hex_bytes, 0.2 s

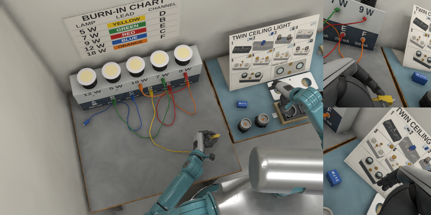R 488 1291 531, 2 100 -7, -27 8 96, 96, tips 15 -12 123, 21 106 124, 4 106 125. L 223 1397 394, 77 53 35, 45 -7 -89, 1, tips 14 -33 124, 17 -56 126, 6 -43 69. Base. Camera 1445, -1 93 36, 100 1 0

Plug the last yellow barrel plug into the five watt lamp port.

8008008008008008000008008008008008008008008008007C66B26558ED8A369DFFF8008008008008008008007FF7DD800800800
